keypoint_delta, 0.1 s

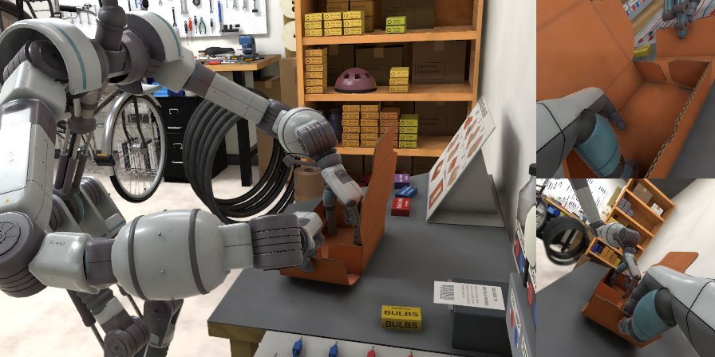R 53 511 963, 19 89 43, 35 -46 81, 0, tips 22 50 153, 25 68 155, 8 54 83. L 159 568 1213, 0 100 -1, -62 0 78, 37, tips 21 -18 153, 22 -98 155, 9 -54 93. Base. Camera 591, -2 32 95, 100 6 0

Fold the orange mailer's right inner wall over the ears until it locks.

R517473532484513466485519469t502515495i502485494m500500497 L500517500493500509504501495t503504500i500490500m500500499 B500500500
